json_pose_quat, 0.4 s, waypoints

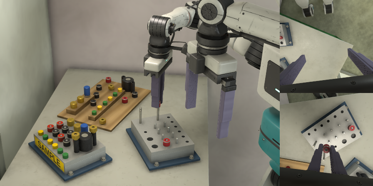R 355 -356 153, 0 -1 -100, 73 69 0, 21. L 437 57 344, 0 0 -100, 0 100 0, 128. Base. Camera 946 826 894, -36 -80 -47, -91 40 1
{"right": {"position": [0.355, -0.356, 0.153], "rotation": [0.004, 0.395, 0.919, -0.004], "gripper": 0.021}, "left": {"position": [0.437, 0.057, 0.344], "rotation": [0.001, 0.000, 1.000, 0.000], "gripper": 0.128}, "base": [0.000, 0.000, 0.000]}

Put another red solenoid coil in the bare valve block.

{"right": {"position": [0.340, -0.265, 0.135], "rotation": [0.000, 0.380, 0.925, 0.003], "gripper": 0.011}}
